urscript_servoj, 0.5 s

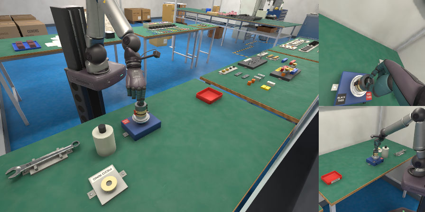R joints 4 13 -17 114 -33 24 56, 486 -192 153, 0 0 -100, 66 -75 0, 5, tips 16 33 124, 16 62 125, 6 44 68, -10 40 60, -21 40 54. Torso joints 611. Base. Camera 810 -679 542, -35 74 -58, 89 46 4
servoj([0.0780, 0.2290, -0.2901, 1.9837, -0.5785, 0.4231, 0.9745])
rq_move(242)
set_thumb([0.016, 0.033, 0.124])
set_index([0.016, 0.062, 0.125])
set_middle([0.006, 0.044, 0.068])
set_ring([-0.010, 0.040, 0.060])
set_little([-0.021, 0.040, 0.054])
set_torso([0.611])
set_base([0.000, 0.000, 0.0000])

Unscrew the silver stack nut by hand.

servoj([0.8043, 0.2298, 0.3284, 1.9840, 0.1647, 0.3123, -0.3426])
rq_move(255)
set_thumb([0.016, 0.051, 0.118])
set_index([0.018, 0.045, 0.119])
set_middle([0.006, 0.044, 0.063])
set_ring([-0.010, 0.041, 0.057])
set_little([-0.021, 0.041, 0.051])
set_base([0.000, 0.000, 0.0002])
